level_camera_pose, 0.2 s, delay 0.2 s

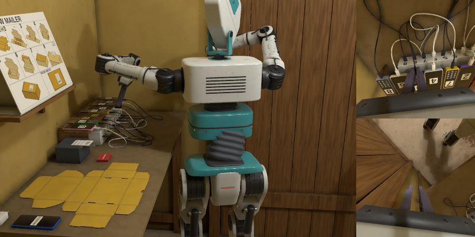R 150 550 2168, -10 98 16, -85 0 -53, 20. L -335 585 2100, -35 93 5, -13 0 -99, 8. Base. Camera 703, 0 31 95, 100 2 0
R538638792490598516415500447020 L416646775465593505487500401008 B500500500

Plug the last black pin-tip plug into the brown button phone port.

R537638792490598516415500447020 L416646775465594504488500401018
